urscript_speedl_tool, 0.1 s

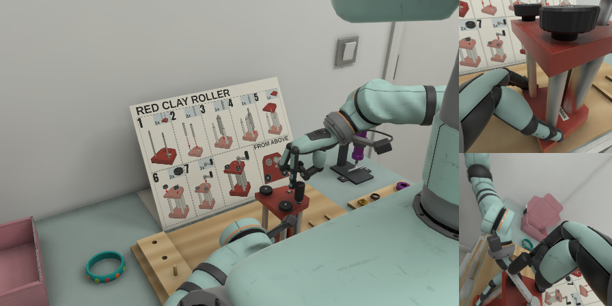R 114 403 624, -30 94 -15, -93 -33 -16, 0, tips 18 37 67, 15 39 104, 5 37 62. L 88 578 664, 59 74 34, 51 -2 -86, 76, tips 15 5 104, 20 -82 107, 5 -85 107. Base. Camera 614, 0 48 88, 100 0 0

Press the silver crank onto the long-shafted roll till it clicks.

speedl(in_tool([0.028, -0.059, -0.018, 0.00, 0.00, 0.00]), a=5) # right
rq_move(255) # right
set_thumb([0.000, 0.000, 0.000]) # right
set_index([0.000, 0.000, 0.000]) # right
set_middle([0.000, 0.000, 0.000]) # right
speedl(in_tool([0.000, 0.000, 0.000, 0.00, 0.00, 0.00]), a=5) # left
rq_move(63) # left
set_thumb([0.000, 0.000, 0.000]) # left
set_index([0.000, 0.000, 0.000]) # left
set_middle([0.000, 0.000, 0.000]) # left
set_base([0.000, 0.000, 0.00])
